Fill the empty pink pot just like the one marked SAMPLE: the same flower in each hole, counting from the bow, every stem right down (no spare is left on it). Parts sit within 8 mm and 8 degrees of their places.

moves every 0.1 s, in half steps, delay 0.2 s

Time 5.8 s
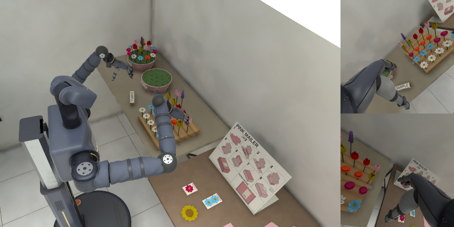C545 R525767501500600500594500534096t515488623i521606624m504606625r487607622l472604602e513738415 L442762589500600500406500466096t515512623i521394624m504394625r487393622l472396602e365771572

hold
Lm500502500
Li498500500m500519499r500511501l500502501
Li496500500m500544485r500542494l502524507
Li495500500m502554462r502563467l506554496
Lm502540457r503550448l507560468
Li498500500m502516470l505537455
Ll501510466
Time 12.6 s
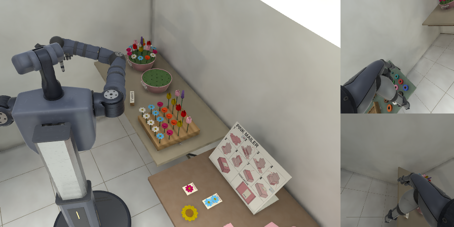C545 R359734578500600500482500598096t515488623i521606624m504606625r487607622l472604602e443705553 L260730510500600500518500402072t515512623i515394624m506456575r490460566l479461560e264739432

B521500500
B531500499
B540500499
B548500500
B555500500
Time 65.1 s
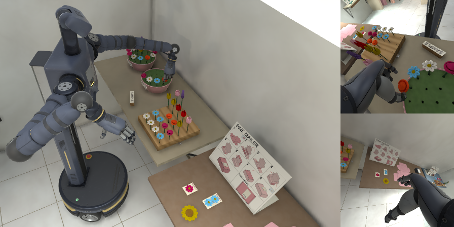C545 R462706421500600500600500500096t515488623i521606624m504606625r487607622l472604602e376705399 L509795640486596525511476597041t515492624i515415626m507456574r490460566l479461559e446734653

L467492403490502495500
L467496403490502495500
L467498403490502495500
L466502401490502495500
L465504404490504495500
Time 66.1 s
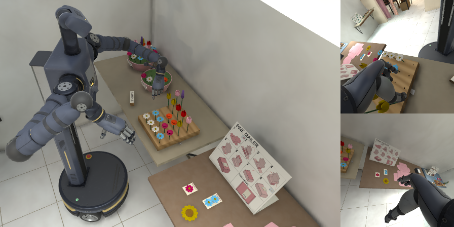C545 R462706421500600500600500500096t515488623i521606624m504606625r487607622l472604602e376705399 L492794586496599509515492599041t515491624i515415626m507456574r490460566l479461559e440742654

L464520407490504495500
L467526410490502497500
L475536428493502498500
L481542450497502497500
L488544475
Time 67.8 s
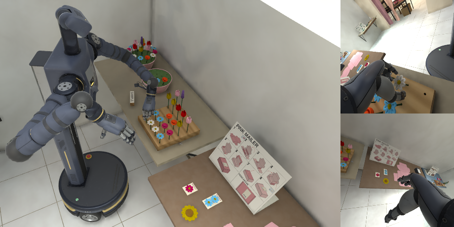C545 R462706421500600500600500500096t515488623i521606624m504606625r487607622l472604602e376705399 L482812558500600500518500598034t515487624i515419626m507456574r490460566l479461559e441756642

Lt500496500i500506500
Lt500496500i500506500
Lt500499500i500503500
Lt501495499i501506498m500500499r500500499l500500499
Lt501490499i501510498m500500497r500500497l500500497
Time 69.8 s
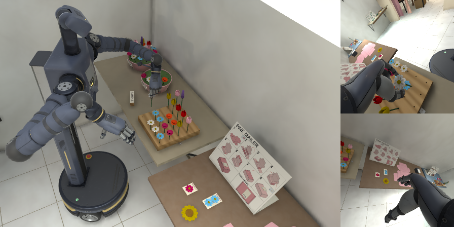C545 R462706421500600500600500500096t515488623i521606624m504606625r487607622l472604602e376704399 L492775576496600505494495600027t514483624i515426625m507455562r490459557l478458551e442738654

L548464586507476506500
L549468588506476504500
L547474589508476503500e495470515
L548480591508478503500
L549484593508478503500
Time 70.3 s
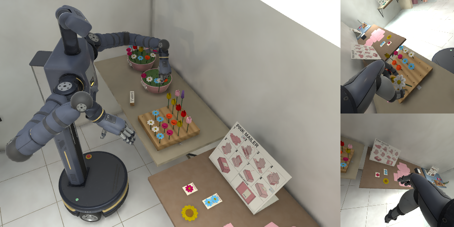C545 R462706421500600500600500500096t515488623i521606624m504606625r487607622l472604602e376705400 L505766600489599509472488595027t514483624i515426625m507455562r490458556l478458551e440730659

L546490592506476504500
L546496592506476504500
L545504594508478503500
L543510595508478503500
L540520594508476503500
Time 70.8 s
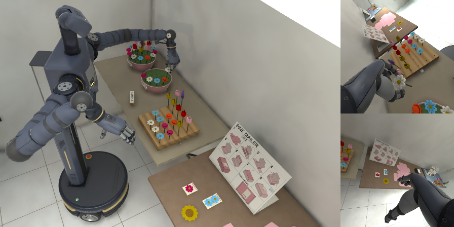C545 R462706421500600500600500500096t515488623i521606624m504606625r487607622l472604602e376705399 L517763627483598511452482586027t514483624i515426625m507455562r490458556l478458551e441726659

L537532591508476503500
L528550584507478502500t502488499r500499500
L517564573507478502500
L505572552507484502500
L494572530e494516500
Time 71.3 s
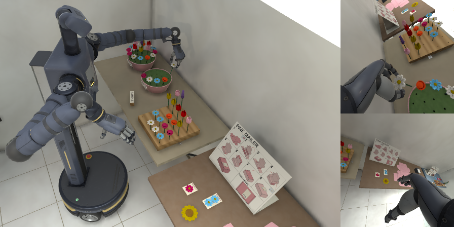C545 R462706421500600500600500500096t515488623i521606624m504606625r487607622l472604602e376705399 L525774651476596512435475572027t515483625i515426625m507455562r490457556l478458551e446727656

L489560515502498499500
L490540508
L494520502
hold
hold
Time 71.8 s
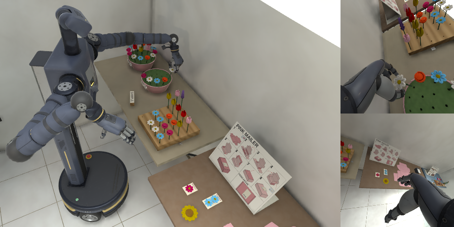C545 R462706421500600500600500500096t515488623i521606624m504606625r487607622l472604602e376705399 L524788656476596513433474569027t515483625i515426625m507455562r490457556l478458551e444730656

hold
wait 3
L496512501503500501500
L495522504503500503500
L496522501
L496516501
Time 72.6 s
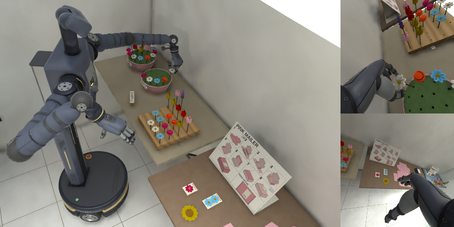C545 R462706421500600500600500500096t515488623i521606624m504606625r487607622l472604602e376705399 L523790656475596514433472569027t515483625i515426625m507455562r490457556l478458551e444731655

L496512501
L498510501
L498512501
L496514501
L493520505
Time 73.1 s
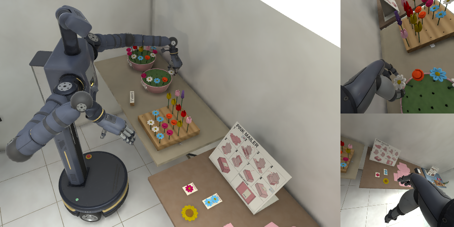C545 R462706421500600500600500500096t515488623i521606624m504606625r487607622l472604602e376705399 L522794656475596514433472569027t515483625i515426625m507455562r490457556l478458551e444733655

L491526505
L493528505
L493528503
L493524503
L494518502
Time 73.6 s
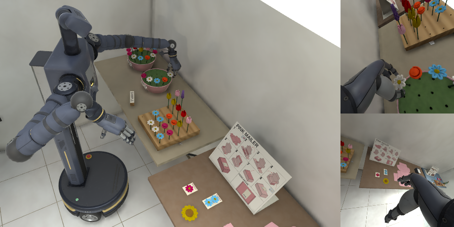C545 R462706421500600500600500500096t515488623i521606624m504606625r487607622l472604602e376705399 L520801657474596514433472569027t515483625i515426625m507455562r490457556l478458551e443735655

L498510501
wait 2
Lt501491499i501509499
Lt500497500i500503500
Lt500501500i500499500
Lt500502500i500498500
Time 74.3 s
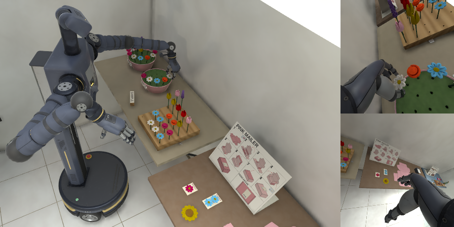C545 R462706421500600500600500500096t515488623i521606624m504606625r487607622l472604602e376705399 L520804658475596514433472569029t515484625i515425626m507455562r490457556l478458551e443736654

Lt500503500i500497500
Lt500504500i500496500
Lt500506500i500493500m500501505r500501502l501502502
Lt500504500m500502507r500502506l500501503
Lm500501509r500501504l500502506
hold
Lm500500504r500500502l500500502
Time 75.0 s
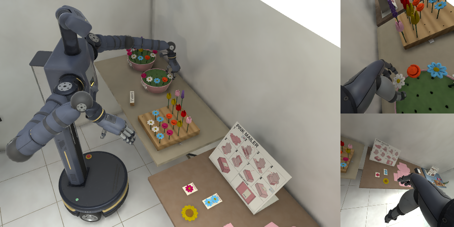C545 R462706421500600500600500500096t515488623i521606624m504606625r487607622l472604602e376705399 L520804658475596514433472569038t515490625i515417626m507457568r490459560l478460554e443736654

L500498500l501500502
L502492499m500500502r500500502
L504482499t500499500r500500502l501501502
L506470493r500500502
L510456477l500500501
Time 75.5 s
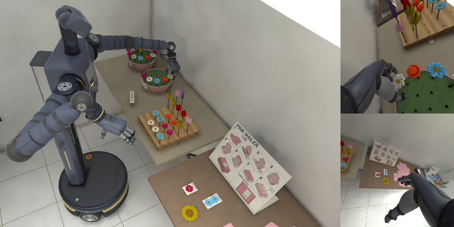C545 R462706421500600500600500500096t515488623i521606624m504606625r487607622l472604602e376705399 L520802658474596514433472569039t515490625i515417626m507457574r490459563l479461558e443736655

L509446456499496498500r500501502
L504448432499492496500e482484520
L499458415498490494500e479488519
L496468405497490493500
L494478401497490493500
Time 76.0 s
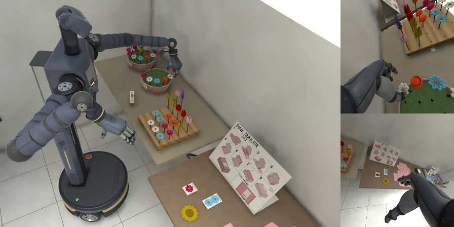C545 R462706421500600500600500500096t515488623i521606624m504606625r487607622l472604602e377705399 L522790646476596513430474566038t515490625i515417626m507457574r490460566l479461560e440732658

L494482400497490493500
L491488398495490493500
L489492399496488495500
L491494398498488494500
L491496398497490493500
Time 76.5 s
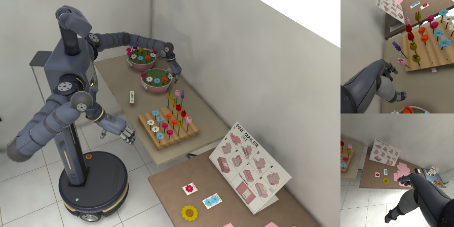C545 R462706421500600500600500500096t515488623i521606624m504606625r487607622l472604602e377705399 L520785618482598509422480559038t515490625i515417626m507457574r490460566l479461560e438734658

L489500399497490493500e520514479
L489502399497490493500
L489504399497490493500
L487508400498488494500
L487510400497488493500
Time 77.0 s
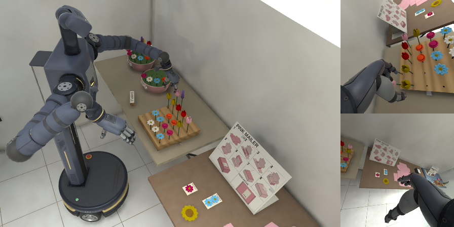C545 R462706421500600500600500500096t515488623i521606624m504606625r487607622l472604602e376705399 L518784589488599505415487551038t515490625i515417626m507457574r490460566l479461560e445739651

L487514400497490493500
L487516400497490493500
L488520402497490493500
L489528404498490494500e525534432
L488536408500488494500e520534430
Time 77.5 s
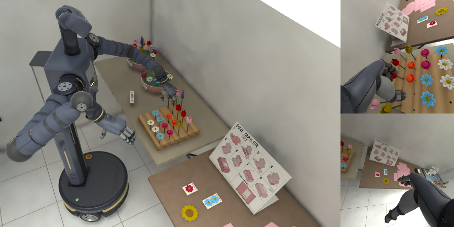C545 R462706421500600500600500500096t515488623i521606624m504606625r487607622l472604602e376705399 L515788561495600502409494542038t515490625i515417626m507457574r490460566l479461560e453749636

L489544414499490492500e511538434
L490556440498494494500
L493562466
L497552486
L499538496
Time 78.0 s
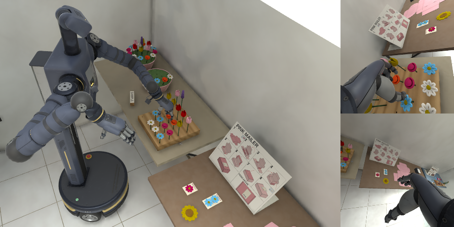C545 R462706420500600500600500500096t515488623i521606624m504606625r487607622l472604602e376705399 L513801539499600500406499535038t515490625i515417626m507457574r490460566l479461560e455759621

L500520500
hold
hold
hold
L501500502
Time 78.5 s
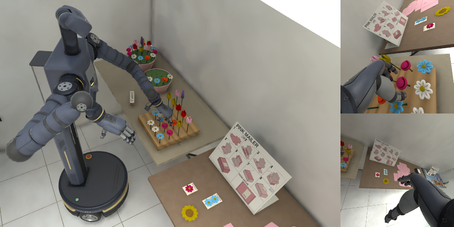C545 R462706421500600500600500500096t515488623i521606624m504606625r487607622l472604602e376705399 L512808538500600500406500535038t515490625i515417626m507457574r490460566l479461560e453761619

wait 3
L500516500t500497500i500505500
L499530503
L499524503t500496500
Lt500497500i500505500
Lt500496500i500505500
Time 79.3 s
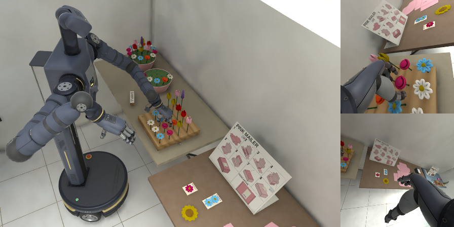C545 R462706420500600500600500500096t515488623i521606624m504606625r487607622l472604602e376705399 L512812538500600500406500535034t515487625i515421626m507457574r490460566l479461560e452762619

Lt500496500i500505500
Lt500496500i500506500
Lt500495500i500506500
Lt500495500i500501500
Lt500496499i500505499m500500499
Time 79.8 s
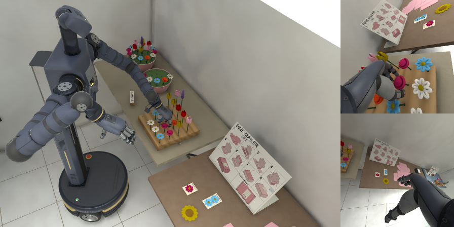C545 R462706420500600500600500500096t515488623i521606624m504606625r487607622l472604602e376705399 L512812538500600500406500535025t515482625i515428626m507457574r490460566l479461560e452762619

Lt500492498i501509498m500500497r500500498l500500498
Lt501489498i502514497r500500497l501500497
L500496500m500500497
L500482500t501488498i501513497m500500497r500500497l501499497
L500466500m500500497r500500497
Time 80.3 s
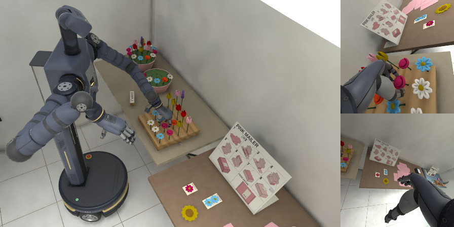C545 R462706420500600500600500500096t515488623i521606624m504606625r487607622l472604602e376705399 L512812538500600500406500535023t515481624i516429626m507457572r490460564l479461557e452762619

L498454501m500500497l500500498e515482505
L500448500m500500497r500500497l500500498e517478506
L501440504
L502432510500498500500m500500497r500499497l500499498
L504422522501496502500
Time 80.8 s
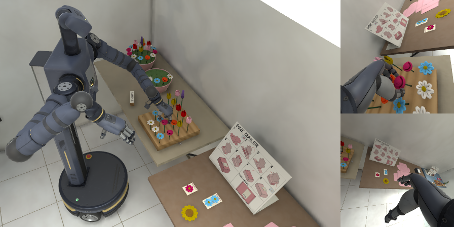C545 R462706421500600500600500500096t515488623i521606624m504606625r487607622l472604602e376705399 L512801538500600500406500535023t515481624i515429625m507457567r491460560l479460554e455758621

L510412537500494506500
L513416555501494508500m500499498r499499499l500499499
L513424568502494506500e508454544
L515434578502494506500
L517442583500494506500r500499499l500500499
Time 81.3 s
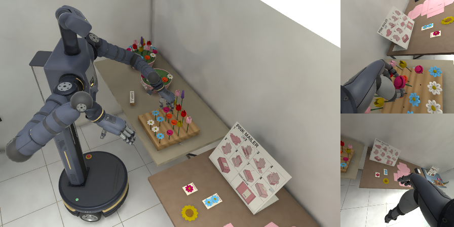C545 R462706420500600500600500500096t515488623i521606624m504606625r487607622l472604602e376705399 L514779549496600500405496530023t515481624i515429625m507456563r490459557l479459552e459748629

L519450589500492506500
L519456593500492506500
L520464595502494506500
L518470598502494506500
L519476600500492506500
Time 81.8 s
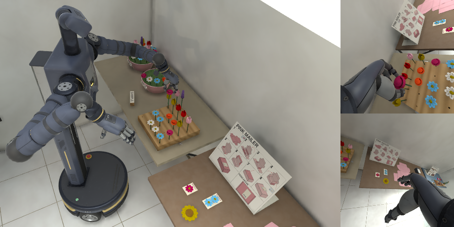C545 R462706421500600500600500500096t515488623i521606624m504606625r487607622l472604602e376705399 L519764573491600500403491524024t515481624i515429625m507456563r490458556l478459551e454738643

L520480602500492506500
L520484602502494506500e472472539
L518488602502494506500
L518492602501492504500
L518496602501492504500
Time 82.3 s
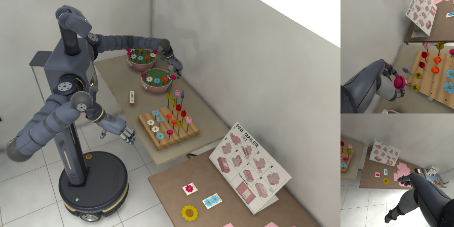C545 R462706421500600500600500500096t515488623i521606624m504606625r487607622l472604602e376705399 L524758601485599501403485517024t515481624i515429625m507456563r490458556l478459551e446731654

L516502603502494506500
L516504603502494506500
L516510603502492506500
L515514601501492504500
L513518600501494504500
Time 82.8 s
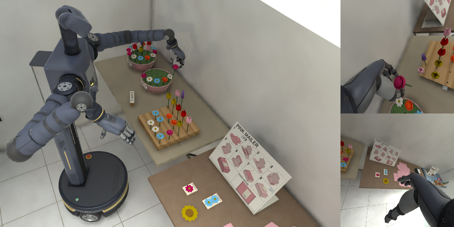C545 R462706421500600500600500500096t515488623i521606624m504606625r487607622l472604602e376705399 L528758630480598501403480511024t515481624i515429625m507456563r490458556l478459551e441728658

L511524601502494506500
L509534597502492506500
L507544591501492504500
L502558583501494504500
L495568571501494504500
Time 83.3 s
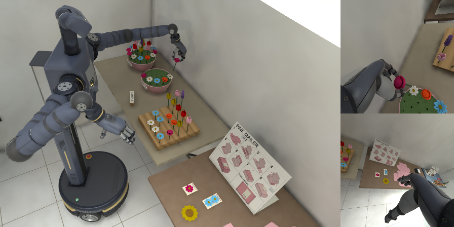C545 R462706421500600500600500500096t515488623i521606624m504606625r487607622l472604602e376705399 L531766658475597499403475504024t515481624i515429625m507456563r490458556l478459551e442727658

L488572547e498512501
L486568525503498501500
L485556510
L487538501
L493518498
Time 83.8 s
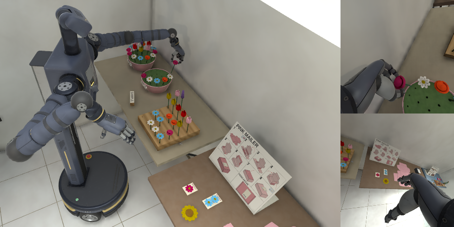C545 R462706421500600500600500500096t515488623i521606624m504606625r487607622l472604602e376705399 L528784672472596499404472500024t515481624i515429625m507456563r490458556l478459551e441731657

L499506498
hold
L500500500
hold
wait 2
L498510501498500501500
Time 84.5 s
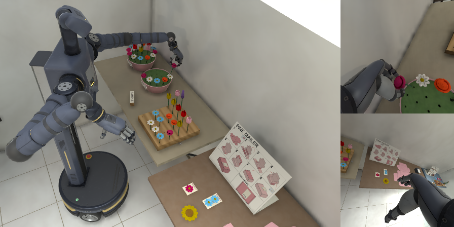C545 R462706421500600500600500500096t515488623i521606624m504606625r487607622l472604602e376705399 L527788672472596499404472500024t515481624i515429625m507456563r490458556l478459551e440732658

L496522500497500503500
L496522500
L496516500t500488498m500499500r500499500
L496512500
L496510500
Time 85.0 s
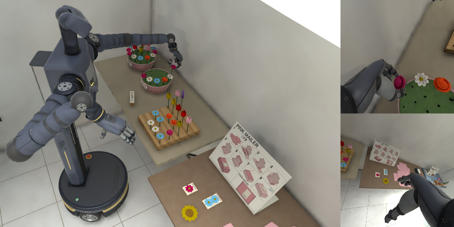C545 R462706421500600500600500500096t515488623i521606624m504606625r487607622l472604602e376705399 L526792672471596498404471500024t515481624i515429625m507455563r490458556l478459551e440734657

L497510499
L497514499
L494522500
L490528502
L491528499
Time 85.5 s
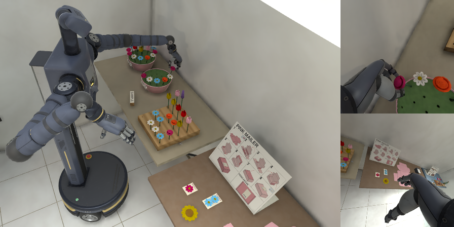C545 R462706421500600500600500500096t515488623i521606624m504606625r487607622l472604602e376705399 L525796672471596498404471500024t514481624i515429625m507455563r490457556l478459551e439735657

L491526499
L493524498
L494518500
L496510500
hold
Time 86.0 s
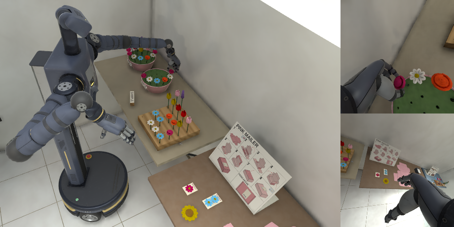C545 R462706421500600500600500500096t515488623i521606624m504606625r487607622l472604602e376705399 L523803672471596498404471500024t514481624i515429625m507455563r490457556l478459551e438738657

hold
Lt501491498i501509498
Lt500497500i500503500
Lt500501500i500499500
Lt500502500i500498500
Lt500503500i500497500
Lt500504500i500496500
Lt500510500i500488500m500501505r500502503l500500503
Lt501508500m500502507r500503504l500501503
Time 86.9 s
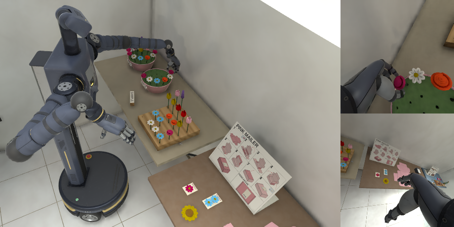C545 R462706421500600500600500500096t515488623i521606624m504606625r487607622l472604602e376705399 L523803672471596498404471500029t514484624i514426625m507455563r490457556l478459551e437738657

Lt501505500i501493500m500502507r500502506l501502506
Lm499500506l500501504
Lr500500502l500500503
L502498499m500500503r500500502l500500502
L503492501r500500502
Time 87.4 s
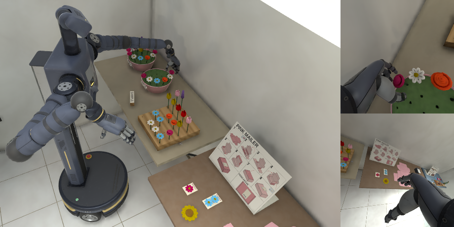C545 R462706421500600500600500500096t515488623i521606624m504606625r487607622l472604602e376705399 L523803672471596498404471500042t515492625i515415626m506457572r490460562l478460557e437738657

L504480500r500500502
L508468499r500500502l501500501
L509450486499498498500
L507436469
L497440441500496496500l500501501
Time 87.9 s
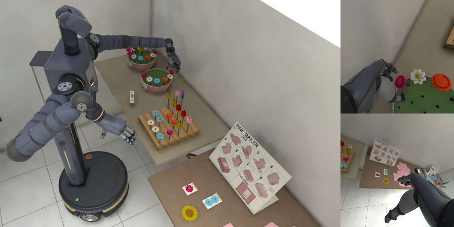C545 R462706421500600500600500500096t515488623i521606624m504606625r487607622l472604602e376705399 L524798671471596498404471500042t515492625i515415626m506457574r490460565l479460559e438736658

L485454416502492493500e463486527
L475470402502490493500e464488524
L472480399502490493500
L472486399502490493500
L472492399500490494500
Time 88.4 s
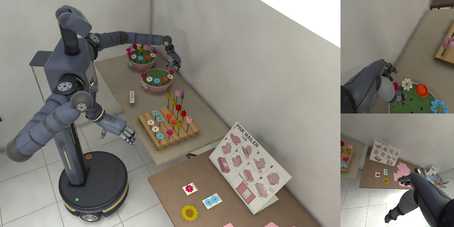C545 R462706421500600500600500500096t515488623i521606624m504606625r487607622l472604602e377705399 L522785651477597498403477493042t515492625i515415626m506457574r490460566l479461560e429733664

L471496397500492494500
L469498398502492493500
L469502398502490493500
L469506398500490494500
L468510399500492494500
